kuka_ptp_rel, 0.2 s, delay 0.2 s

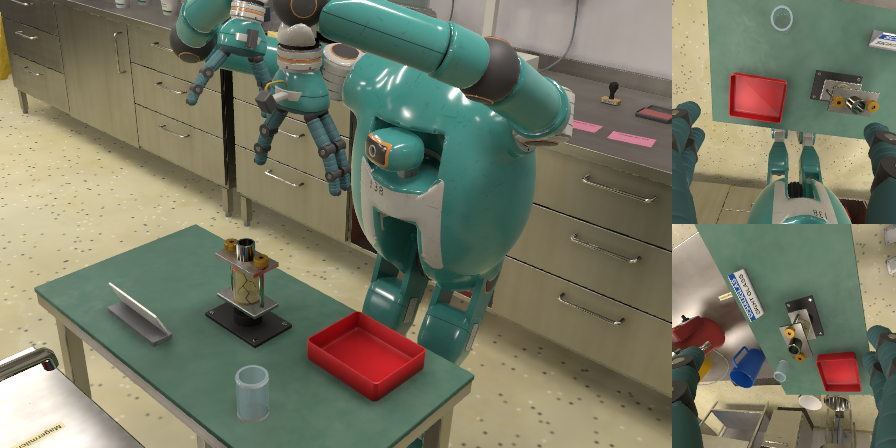R joints 94 68 -32 117 101 -114 -85, 400 -200 362, 33 5 -94, -87 39 -29, 126, tips 0 -75 146, 12 74 147, -12 74 147. L joints 123 35 -78 47 -71 109 -49, 549 85 364, 0 0 -100, 0 -100 0, 126, tips 0 75 145, 12 -74 147, -12 -74 147. Torso joints 478. Base. Camera 1266 695 763, -71 -53 -46, -61 79 3

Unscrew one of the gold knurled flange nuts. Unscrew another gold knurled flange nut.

R: PTP_REL {A1 0.04, A2 -0.05, A3 -0.04, A4 -0.03, A5 -0.02, A6 -0.01, A7 0.02}
SET_base({forward 20.0, left -27.9, turn_left 1.23})
